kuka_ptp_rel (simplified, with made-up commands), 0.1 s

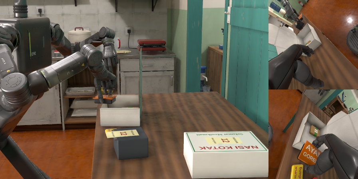R joints 53 40 -45 103 83 -80 -44, 448 -122 146, 13 -1 -99, 0 100 -1, 53, tips 15 11 124, 24 79 125, 7 80 125, -10 42 58, -22 41 52. L joints -12 60 28 125 95 -86 -53, 311 342 168, 17 5 -98, -27 96 0, 88, tips 15 5 124, 24 -98 125, 6 -98 125, -10 -40 66, -22 -39 59. Torso joints 314. Base. Camera 973 -1507 543, -27 93 -24, 96 27 -1

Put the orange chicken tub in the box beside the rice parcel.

R: PTP_REL {A1 1.73, A2 -3.84, A3 -1.54, A4 -4.08, A5 -0.40, A6 -0.62, A7 -1.79}
R: GRIP(38.4)
